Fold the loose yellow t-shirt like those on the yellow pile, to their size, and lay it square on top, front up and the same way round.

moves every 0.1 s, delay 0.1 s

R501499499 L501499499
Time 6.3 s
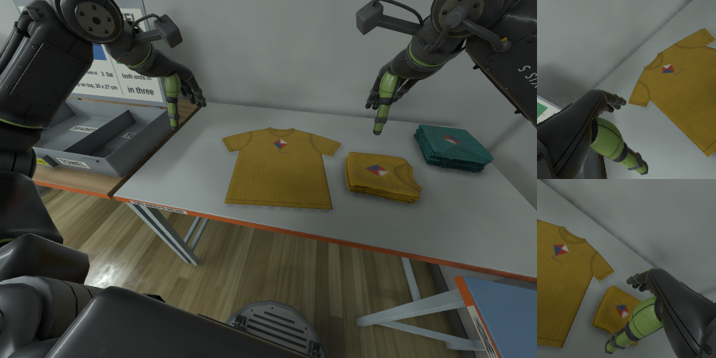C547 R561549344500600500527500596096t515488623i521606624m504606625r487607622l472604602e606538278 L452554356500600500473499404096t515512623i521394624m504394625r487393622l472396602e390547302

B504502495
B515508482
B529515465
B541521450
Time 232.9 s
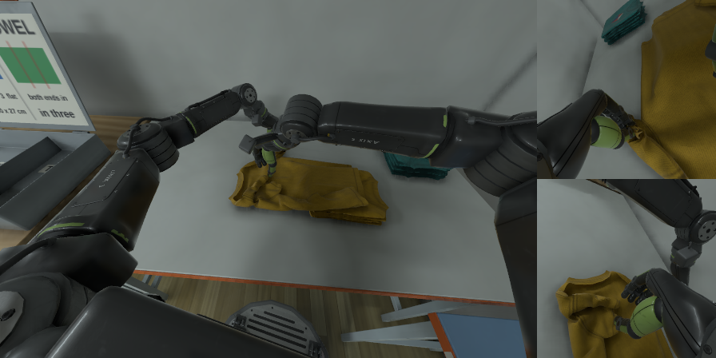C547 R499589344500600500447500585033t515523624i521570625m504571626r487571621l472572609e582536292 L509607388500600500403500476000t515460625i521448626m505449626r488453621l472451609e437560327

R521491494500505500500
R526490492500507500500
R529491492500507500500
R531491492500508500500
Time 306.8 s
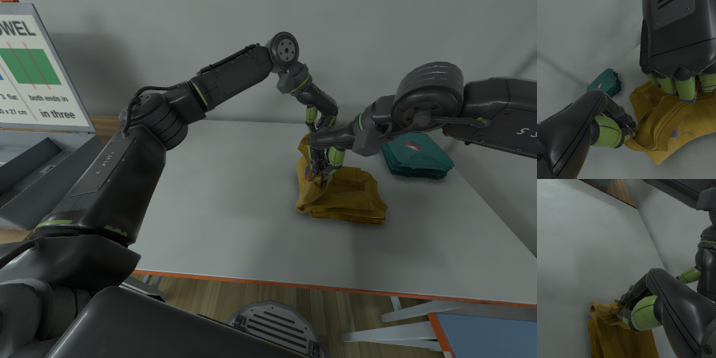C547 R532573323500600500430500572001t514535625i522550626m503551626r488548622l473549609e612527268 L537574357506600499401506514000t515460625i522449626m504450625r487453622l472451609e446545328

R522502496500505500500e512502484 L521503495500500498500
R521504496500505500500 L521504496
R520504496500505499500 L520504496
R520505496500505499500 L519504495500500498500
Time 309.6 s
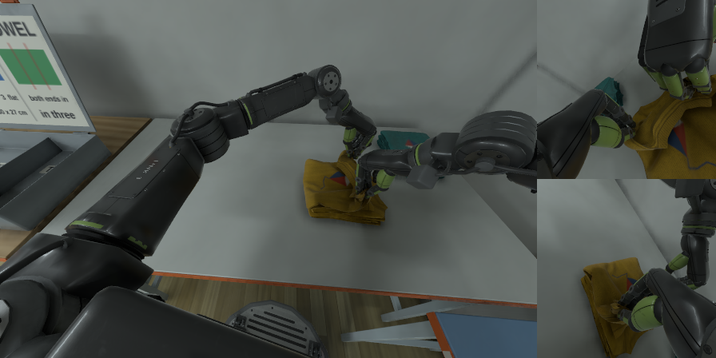C547 R558585319500600500448500585001t513535624i522550626m503552626r488548622l473549609e626536248 L563585353512599499402512514000t515460625i522449626m504450625r487453622l472451609e467551327

R496507499 L496507501
R495507499 L496507501
R495507499 L496507501
R496507499 L495507500
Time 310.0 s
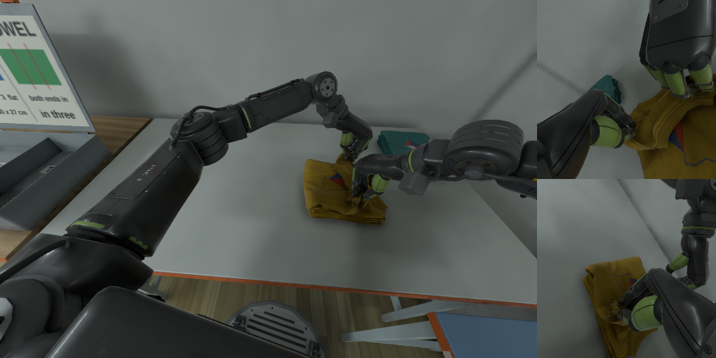C547 R557588319500600500448500585001t513535624i522550626m503552626r488548622l473549609e626537249 L562589353512599499402512513000t515460625i522449626m504450625r487453622l472451609e466553327

R496507499 L495507500
R496506499 L496506500
R497505499 L497505500
R498503500 L498503500
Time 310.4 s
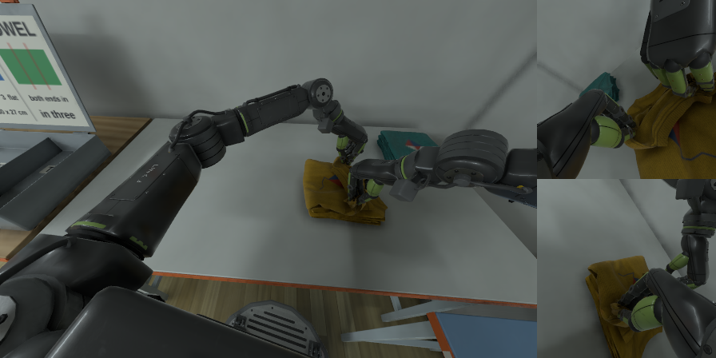C547 R555591319500600500448500585001t513535624i522550626m503552626r488548622l473549609e626538250 L560592353512599499402512514000t515460625i522449626m504450625r487453622l472451609e464556327

R498501500 L498501500
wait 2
R499499499
hold
R500500499 L500500499
R502500499 L501501499
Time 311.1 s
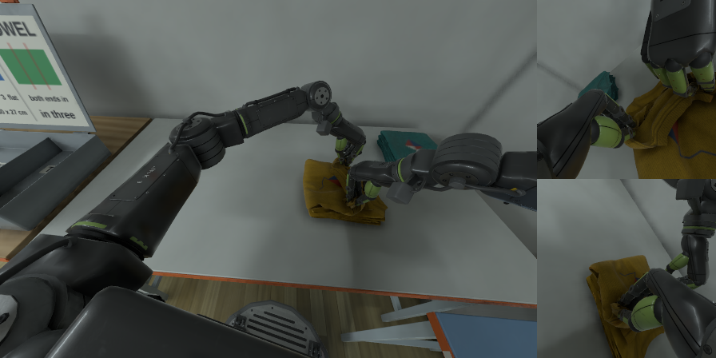C547 R555592319500600500448500585001t513535624i522550626m503552626r488548622l473549609e626539250 L560593354512599499402512514000t515460625i522449626m504450625r487453622l472451609e464556327

R503501500500501500500 L503502498
R504501500e501499497 L504502498
R505502500e501498496 L505502498
R505501500500501500500 L505502498e508500499
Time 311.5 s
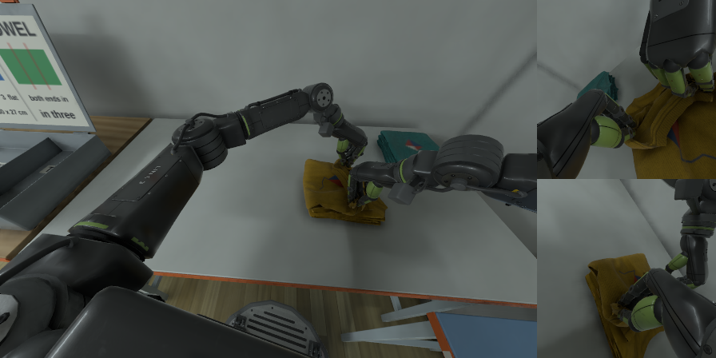C547 R557593319500600500449500586001t513535624i522550626m503552626r488548622l473549609e626539249 L562594353512599498402512513000t515460625i522449626m504450625r487453622l472451609e465557327

R505501500 L505502498e507497499
R504501500 L504502498
R503501499 L503502498
R502501499 L502501498
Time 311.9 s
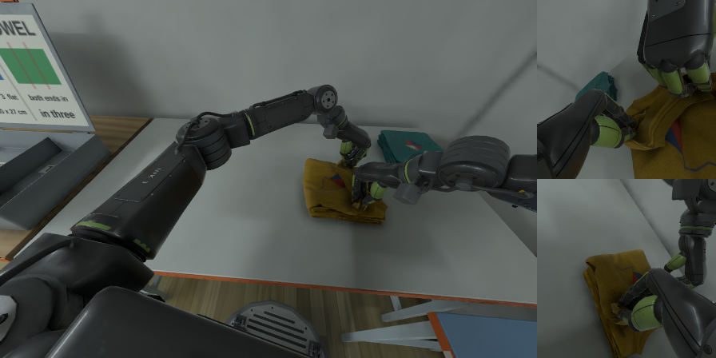C547 R559594319500600500450500586001t513535624i522550626m503552626r488548622l473549609e627539248 L564595353512599499402512514000t515460625i522449626m504450625r487453622l472451609e467556327

hold
hold
hold
Rt505532486i498483492m502492495r499501500l499502501 L499499500t504468484i497518491m501506496r500497500l499498500
R500499500500501500500t503515494i499500499m501503498r499511501l498508501 L500499500t502487493i498503497m500495499r500493500l498492501
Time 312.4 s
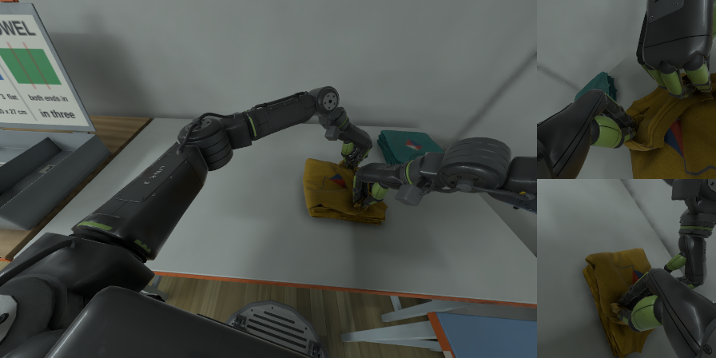C547 R560594319500600500449500586001t513535624i522550626m503552626r488548622l473549609e627539247 L565596352512599499402512514000t515460625i522449626m504450625r487453622l472451609e468556326

R501499500t502494499i500515500m501514499r499519500l499519501 L501499499t500510499i499487500m500482501r500483501l498480501
R502499499t502486500i501520500m501519500r500520500l500520500 L501499499t500519500i499483500m500486500r500481500l500479500
R502499499500501500500t502482501i500519499m501517500r501515499 L501499499500500499500t501522501i500481499m500485500
R502499499t501488501i500511499m500509500l501507499 L502499498t500513501i500488500m500492500r500492499l502493499
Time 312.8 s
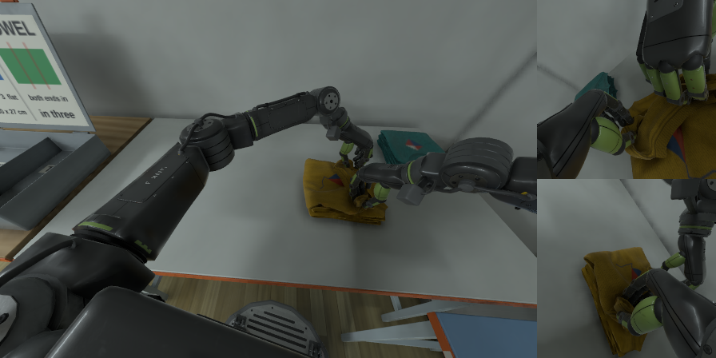C547 R561594319500600500450500587023t515529624i521565626m504567625r487567623l471567610e627539247 L566596353512599499402512514020t515470624i521436626m504435625r487436622l471431610e469556326

R502499499t500496500i500503500m500502500l501505499 L502499498t500505500i500496500r500494500l501497499
R502499499500501499500t500501500 L502499499t500502500l501498500
R502499499 L503499499
R503499499500501500500 L503499498500500499500t500501500
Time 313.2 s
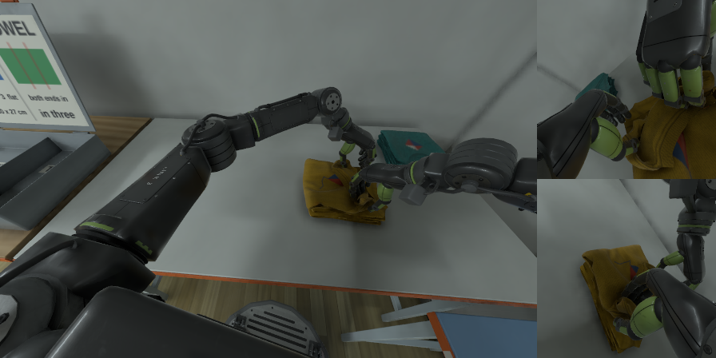C547 R562594319500600500452500588035t515522624i521572625m504572625r488572622l473574609e628539246 L567596352513599498402513514035t515479624i521428626m504429625r487429622l472426609e470557326

R505499500500502500500 L504499498
R506499500500503500500 L506499498499500499500t500499500
R508499499500503500500 L508499498t500498500
R510499499500503500500 L510500497500500498500
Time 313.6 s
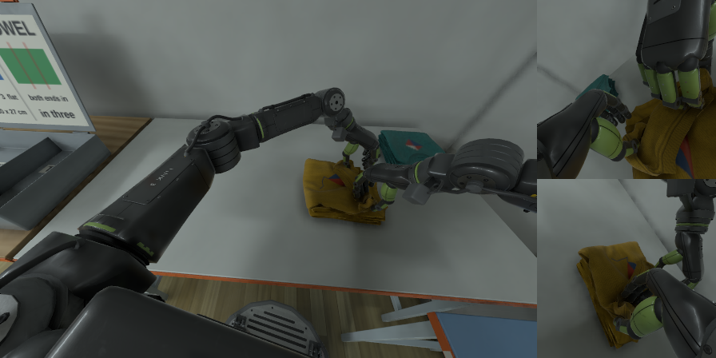C547 R565594319500600500455500589034t515522624i521571626m504571625r488572622l473574609e629540244 L570596352514599497402514514035t515479624i521429626m504429625r487428622l472426609e472557325

R512500499500503500500 L511500497
R513500499500504500500 L511500496500500498500e510498496
R513500499500504500500 L512499497500500498500e511494495
R513499499500504499500 L513498497500500498500
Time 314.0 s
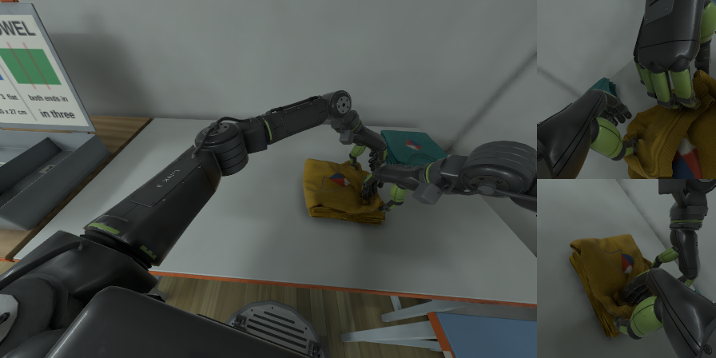C547 R571595319500600500459500591034t515522624i521571626m504571625r488572622l473574609e630541240 L575597351516599497402517513034t515478624i521429626m504429625r487428622l473426609e477557324

R513497499500504499500 L513496497500500498500
R512495499500504500500 L511495496500500498500
R510491499500503500500 L510491497500500498500
R509487499500503500500 L509488498
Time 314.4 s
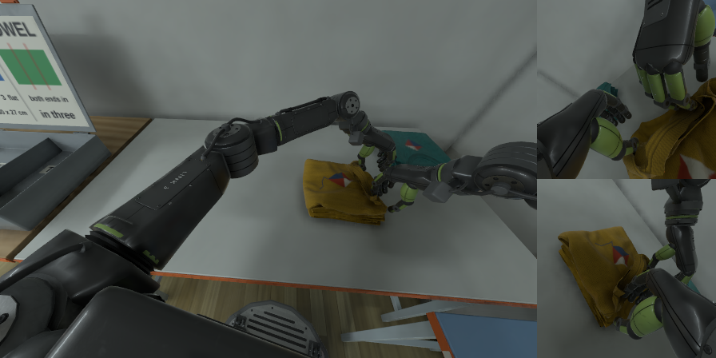C547 R577594319500600499465500594034t515522624i521571626m504571625r488572622l473574609e631542237 L581596349519598497403519514034t515478624i521429626m504429625r487428622l473426609e482556321

R507484499 L507484497500500499500
R506483499500502500500 L505483497500500499500
R503488499 L502488498
hold
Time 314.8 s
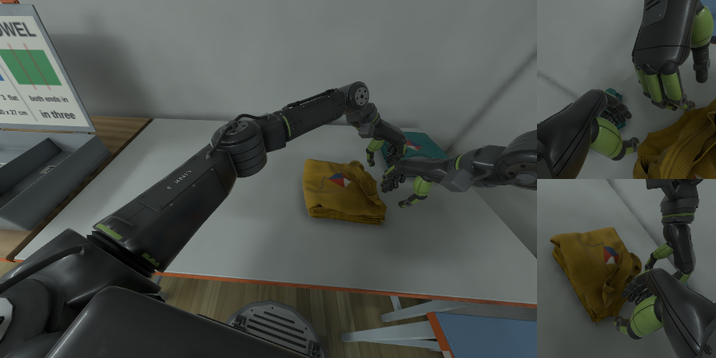C547 R580588319500600500468500595034t515522624i521571626m504571625r488572622l473574609e631541234 L585590349520598497403520514034t515478624i521429626m504429625r487428622l473426609e486553319

hold
hold
hold
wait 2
R499496497 L498493499500500499500t500509500i500491500m500490500r500490500l500491500
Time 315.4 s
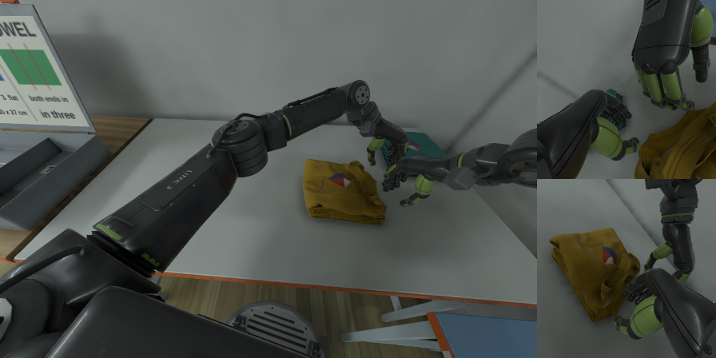C547 R580588319500600499468500595034t515522624i521571626m504571625r488572622l473574609e631541234 L585590349520598497403520514034t515478624i521429626m504429625r487428622l473426609e487553319

R499492494501502499500 L497487498500500498500t500518500i500482500m500484500r500486500l500485500e496492502
R500488490501503499500 L494482497500500498500m500484500r500486500e490488504
R500486488500503500500 L492479497500500498500m500490500r500490500l501493499e488488504
R500484487499503500500 L490479497500500497500l500496499e485490506
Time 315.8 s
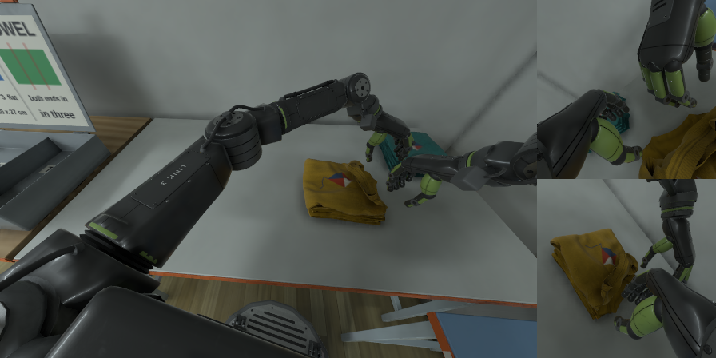C547 R580584316500600500470500596034t515522624i521571626m504571625r488572622l473574609e631540232 L583584348522597497404522514066t515494624i521412626m504413625r487414622l472411609e484549320

R500484487500503500500 L490481496499500496500e485495507
R499486489500503500500 L488488496499500497500e484500507
R499488490500504500500 L486494495499500497500e479506507
R498489491500504500500 L482497495500500496500
